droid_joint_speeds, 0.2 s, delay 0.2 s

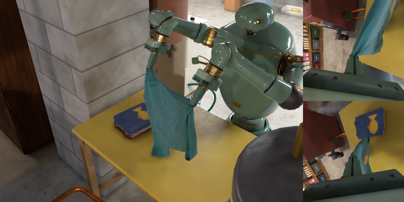R joints 132 38 -89 98 -130 118 110, 576 -196 399, 44 -7 -90, -90 2 -44, 3. L joints 110 28 -64 92 107 -117 1, 637 124 398, 60 -11 -80, -80 6 -60, 4. Torso joints 218. Base. Camera 1382 776 1098, -52 -63 -58, -75 66 -3

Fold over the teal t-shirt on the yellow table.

[-0.07, 0.07, 0.06, 0.38, 0.00, 0.06, 0.29, 1.00, -0.06, 0.14, -0.05, 0.23, 0.09, -0.03, 0.02, 1.00, 0.000, 0.000, 0.000, 0.00]
